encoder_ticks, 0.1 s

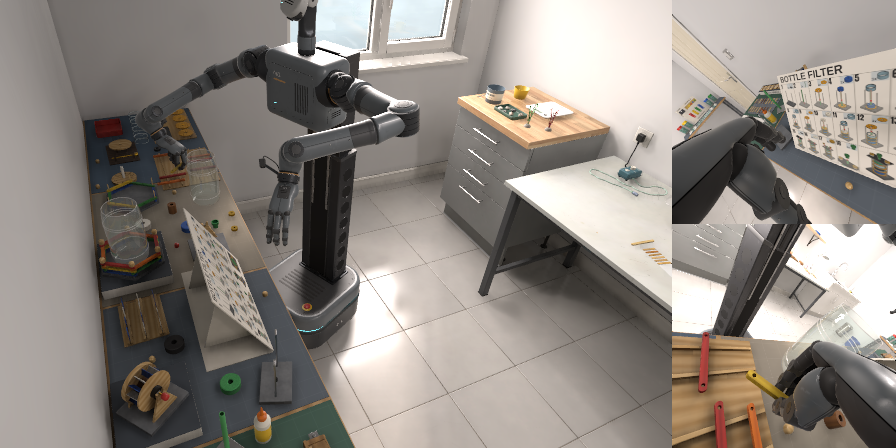R joints -6 64 -5 99 99 -91 -102, 364 -414 96, 0 0 -100, -32 95 0, 4, tips 16 36 123, 24 57 125, 6 57 124, -13 42 57. L joints 50 91 -55 111 -122 67 -108, 544 340 272, 0 1 -100, -87 -50 0, 96, tips 17 13 122, 29 -106 123, 6 -107 125, -18 -107 121. Torso joints 770. Base. Camera 1332 1135 1143, -64 -47 -61, -63 78 6
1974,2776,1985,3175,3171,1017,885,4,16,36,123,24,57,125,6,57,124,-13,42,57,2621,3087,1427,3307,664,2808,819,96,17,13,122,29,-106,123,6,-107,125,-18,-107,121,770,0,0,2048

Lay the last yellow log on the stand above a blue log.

2098,2753,1906,3096,3145,946,807,0,22,70,105,22,36,116,6,39,114,-13,41,57,2621,3088,1427,3307,665,2807,818,96,17,13,122,29,-106,123,6,-107,125,-18,-107,121,770,0,0,2048
